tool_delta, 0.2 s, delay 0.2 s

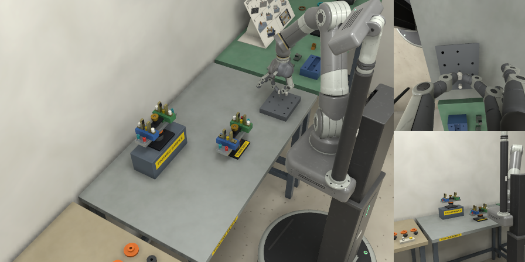R 317 1369 1691, 0 100 1, -77 -1 63, 7, tips 0 -15 175, 30 101 174, 0 15 177, -30 99 174. Base. Camera 1494, -4 69 72, 100 6 0

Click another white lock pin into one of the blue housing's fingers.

R592495451500501462493t500520490i500495502m500467483r500495502 B500500500
